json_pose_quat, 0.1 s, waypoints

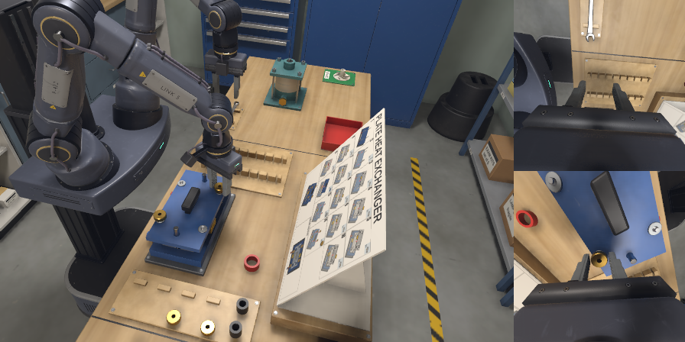R 444 -138 103, 0 0 -100, -92 40 0, 35. L 371 156 202, 0 0 -100, 100 0 0, 50. Base. Camera 668 -753 756, -15 72 -67, 97 24 4
{"right": {"position": [0.444, -0.138, 0.103], "rotation": [0.001, -0.547, 0.837, 0.000], "gripper": 0.035}, "left": {"position": [0.371, 0.156, 0.202], "rotation": [0.001, 0.706, 0.708, 0.001], "gripper": 0.050}, "base": [0.000, 0.000, 0.000]}

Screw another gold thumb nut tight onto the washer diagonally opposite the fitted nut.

{"right": {"position": [0.444, -0.139, 0.103], "rotation": [0.001, -0.544, 0.839, -0.001], "gripper": 0.042}, "left": {"position": [0.371, 0.155, 0.202], "rotation": [-0.001, 0.708, 0.707, -0.001]}, "base": [0.001, 0.001, -0.001]}
